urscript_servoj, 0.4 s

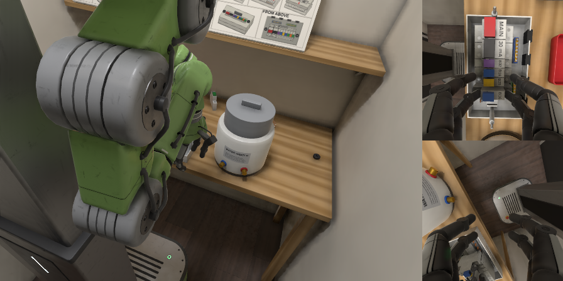R joints -5 -67 44 129 131 133 -21, 194 -189 917, 0 0 -100, -92 38 0, 58, tips 19 -37 146, 18 37 146, -18 37 147, -18 -37 146. L joints -47 -15 52 67 110 149 -17, 349 -35 877, 0 22 -98, 100 0 0, 58, tips 18 37 146, 18 -36 147, -18 -27 149, -18 29 149. Torso joints 772. Base. Camera -254 -379 1442, 70 20 -68, 35 -93 8
servoj([-0.0855, -1.1773, 0.7633, 2.2463, 2.2890, 2.3165, -0.3736]) # right
rq_move(138) # right
set_thumb([0.019, -0.037, 0.146]) # right
set_index([0.018, 0.037, 0.146]) # right
set_middle([-0.018, 0.037, 0.147]) # right
set_ring([-0.018, -0.037, 0.146]) # right
servoj([-0.8171, -0.2596, 0.9119, 1.1650, 1.9222, 2.5941, -0.2953]) # left
rq_move(138) # left
set_thumb([0.018, 0.037, 0.146]) # left
set_index([0.018, -0.036, 0.147]) # left
set_middle([-0.018, -0.027, 0.149]) # left
set_ring([-0.018, 0.029, 0.149]) # left
set_torso([0.772])
set_base([0.000, 0.000, 0.0000])

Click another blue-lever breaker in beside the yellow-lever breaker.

rq_move(137) # right
servoj([-0.8131, -0.2534, 0.8696, 1.1862, 1.9526, 2.5558, -0.2659]) # left
set_middle([-0.018, -0.013, 0.146]) # left
set_ring([-0.018, 0.015, 0.146]) # left
set_base([0.000, 0.000, 0.0001])
